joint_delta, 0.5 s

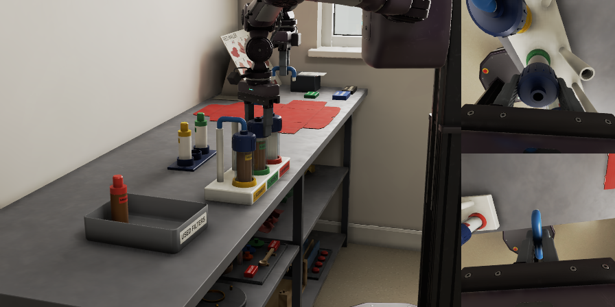R joints 135 63 -129 138 -77 14 -3, 339 -245 251, 1 0 -100, -31 -95 0, 11. L joints 100 26 -112 110 -70 2 35, 409 73 152, 0 0 -100, 67 -74 0, 57. Torso joints 751. Base. Camera 375 1831 582, 6 -96 -27, -100 -6 -1

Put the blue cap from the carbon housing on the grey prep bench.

R500501499499500499499489 L510498496501500504714491 B500500500
